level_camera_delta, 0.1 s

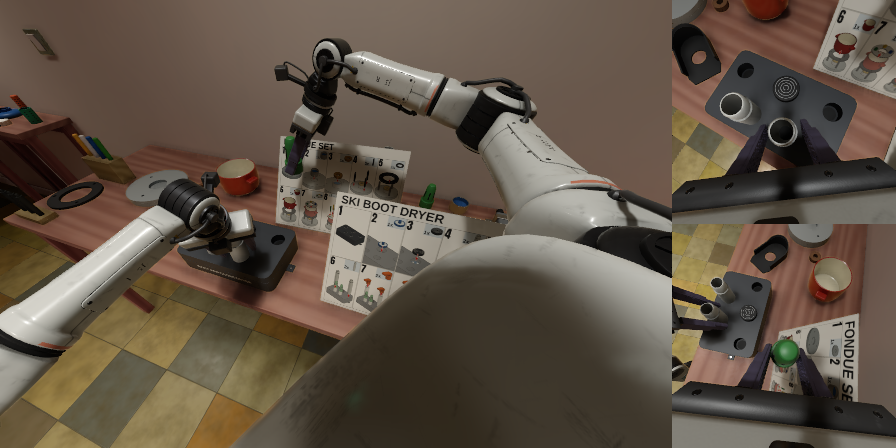R -112 315 542, -41 91 10, 23 0 97, 45. L -250 452 364, -13 90 41, 95 0 30, 61. Base. Head -42 45. Camera 547, 0 71 71, 100 0 0

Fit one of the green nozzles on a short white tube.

R499501498500500500485 L500483500 B500500500 E500500
